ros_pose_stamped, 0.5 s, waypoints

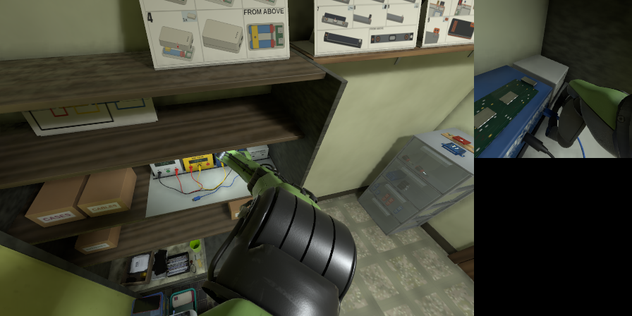R 377 -680 977, 23 -23 -95, -65 -76 3, 2, tips 17 34 106, 18 57 109, 6 45 62, -11 43 56. Base. Head -63 45. Camera 85 -71 1689, 33 -63 -71, -89 -46 0
pose: {position: {x: 0.3766, y: -0.6803, z: 0.9774}, orientation: {x: 0.927, y: -0.339, z: 0.148, w: 0.068}}
gripper: {position: 0.0023}
thumb: {thumb_x: 0.0172, thumb_y: 0.0339, thumb_z: 0.1062}
index: {index_x: 0.0183, index_y: 0.0575, index_z: 0.1085}
middle: {middle_x: 0.0063, middle_y: 0.0449, middle_z: 0.0624}
ring: {ring_x: -0.0107, ring_y: 0.0434, ring_z: 0.0562}
base: {forward: 0.0000, left: 0.0000, turn_left: 0.000}
head: {pan: -1.093, tilt: 0.787}

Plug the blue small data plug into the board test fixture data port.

pose: {position: {x: 0.3830, y: -0.6840, z: 0.9782}, orientation: {x: 0.926, y: -0.340, z: 0.151, w: 0.064}}
gripper: {position: 0.0000}
thumb: {thumb_x: 0.0200, thumb_y: 0.0474, thumb_z: 0.0987}
index: {index_x: 0.0220, index_y: 0.0419, index_z: 0.0989}
middle: {middle_x: 0.0063, middle_y: 0.0450, middle_z: 0.0623}
ring: {ring_x: -0.0107, ring_y: 0.0435, ring_z: 0.0562}
head: {pan: -1.091, tilt: 0.786}
